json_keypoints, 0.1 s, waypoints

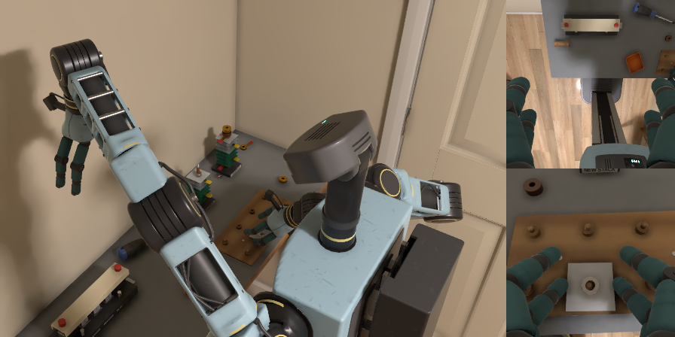R 386 -328 32, 70 -1 -71, -2 -100 0, 55, tips 19 -36 131, 19 36 131, -19 31 132, -19 -32 131. L 505 119 514, 0 0 -100, 0 -100 0, 112, tips 19 66 131, 19 -66 131, -19 -66 131, -19 66 131. Base. Camera -214 786 1302, 38 -67 -64, -86 -51 3
{"right": {"points": [301.5, -326.1, 117.5, 386.9, -290.3, 32.4, 385.1, -365.5, 32.3], "thumb": [18.6, -35.9, 130.9], "index": [18.6, 35.6, 131.3], "middle": [-18.6, 31.0, 132.1], "ring": [-18.6, -31.7, 131.3]}, "left": {"points": [505.2, 118.7, 633.5, 505.1, 53.0, 513.5, 505.1, 184.7, 513.6], "thumb": [18.6, 66.1, 131.0], "index": [18.6, -66.1, 131.0], "middle": [-18.6, -66.1, 131.0], "ring": [-18.6, 66.1, 131.0]}, "base": [0.0, 0.0, 0.000]}

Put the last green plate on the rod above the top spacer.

{"right": {"points": [301.5, -325.7, 128.9, 386.9, -290.1, 43.8, 385.2, -364.9, 43.7], "thumb": [18.6, -37.0, 130.8], "index": [18.6, 35.7, 131.3], "middle": [-18.6, 30.2, 131.2], "ring": [-18.6, -28.0, 131.2]}, "left": {"points": [505.4, 118.4, 633.7, 505.4, 52.6, 513.6, 505.4, 184.3, 513.7]}, "base": [0.1, 0.2, 0.000]}
